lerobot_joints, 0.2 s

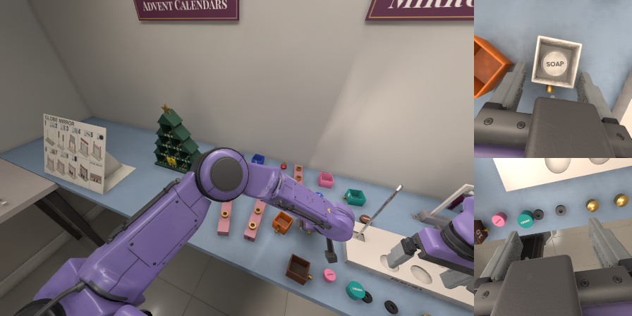R joints 132 71 56 119 69 109 -171, 428 -301 1019, 0 0 -100, 0 -100 0, 94. L joints 113 -15 49 77 -66 -66 120, 543 -86 886, 46 10 -88, 21 -98 -1, 72. Torso joints 741. Base. Camera 130 33 1469, 72 30 -62, 38 -93 0
{"right_j1.pos": 131.9, "right_j2.pos": 71.4, "right_j3.pos": 56.3, "right_j4.pos": 119.2, "right_j5.pos": 68.9, "right_j6.pos": 109.1, "right_j7.pos": -171.1, "right_grip.pos": 100, "left_j1.pos": 113.4, "left_j2.pos": -14.6, "left_j3.pos": 49.1, "left_j4.pos": 77.3, "left_j5.pos": -66.2, "left_j6.pos": -65.9, "left_j7.pos": 119.8, "left_grip.pos": 77, "t1.pos": 741.4, "forward.pos": 0.0, "left.pos": 0.0, "turn_left.pos": 0.0}

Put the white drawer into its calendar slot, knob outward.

{"right_j1.pos": 131.9, "right_j2.pos": 71.4, "right_j3.pos": 56.3, "right_j4.pos": 119.3, "right_j5.pos": 68.9, "right_j6.pos": 109.0, "right_j7.pos": -171.0, "right_grip.pos": 100, "left_j1.pos": 112.5, "left_j2.pos": -14.3, "left_j3.pos": 49.4, "left_j4.pos": 77.1, "left_j5.pos": -67.2, "left_j6.pos": -66.2, "left_j7.pos": 120.2, "left_grip.pos": 77, "t1.pos": 742.0, "forward.pos": -0.2, "left.pos": 0.0, "turn_left.pos": 0.0}
